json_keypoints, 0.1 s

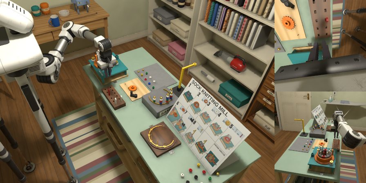R 582 -101 152, 0 1 -100, -99 -11 0, 12. Base. Camera 179 -1167 1083, 36 62 -69, 86 -50 0
{"arm": {"points": [582.2, -101.2, 271.7, 598.3, -98.7, 151.7, 566.1, -102.4, 151.7]}, "base": [0.0, 0.0, 0.000]}

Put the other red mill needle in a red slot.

{"arm": {"points": [559.7, -143.5, 254.7, 575.5, -143.4, 134.6, 543.1, -144.2, 134.8]}}
